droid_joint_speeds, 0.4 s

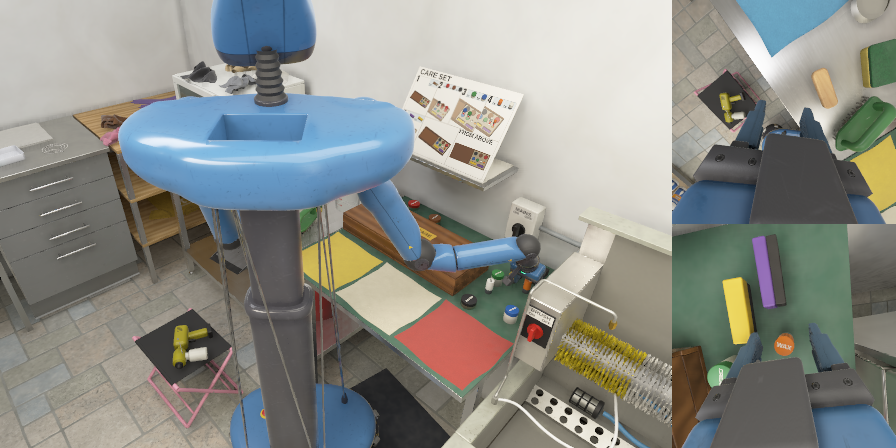R joints 86 23 77 17 -82 -42, 176 -760 895, 32 -30 -90, -69 -73 0, 68. L joints -1 14 114 -1 -109 1, 545 221 1007, 35 0 -94, -1 -100 0, 50. Torso joints 722. Base. Camera -1072 -182 1949, 83 4 -56, 5 -100 0

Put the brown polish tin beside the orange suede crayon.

[0.00, 0.00, 0.04, 0.00, -0.04, 0.01, 0.23, 0.00, 0.00, 0.00, 0.00, 0.00, 0.00, 0.46, 0.000, 0.000, 0.000, 0.000]
